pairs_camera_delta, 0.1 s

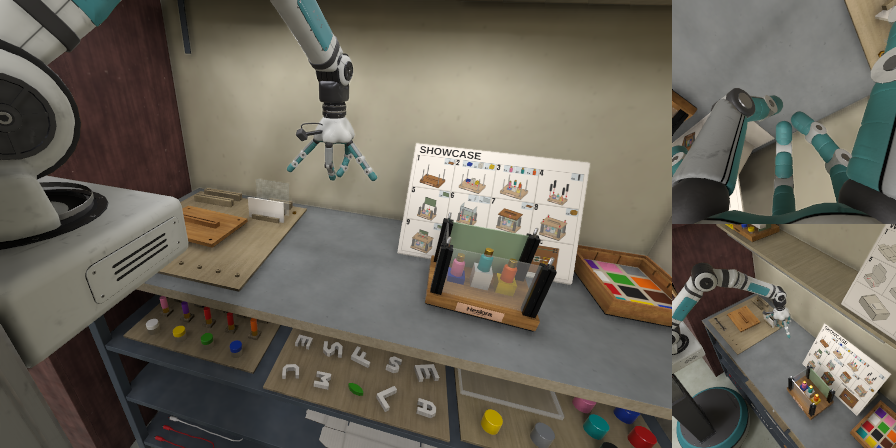R -5 -138 850, 0 87 49, 28 -47 84, 16, tips 0 -16 146, 113 -36 129, 9 13 147, -10 13 147, -113 -37 129. Base. Camera 486, 6 -89 -46

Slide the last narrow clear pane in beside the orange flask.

position x=-51 y=-23 z=+31 rotation rx=-0.2 ry=-1.0 rz=+0.7 grip=-1 thumb thumb_x=+0 thumb_y=-1 thumb_z=+0 index index_x=-1 index_y=+0 index_z=+0 middle middle_x=+0 middle_y=+1 middle_z=+0 ring ring_x=+0 ring_y=+0 ring_z=-1 little little_x=+0 little_y=+0 little_z=+0 | base forward=+0 left=+0 turn_left=+0.0
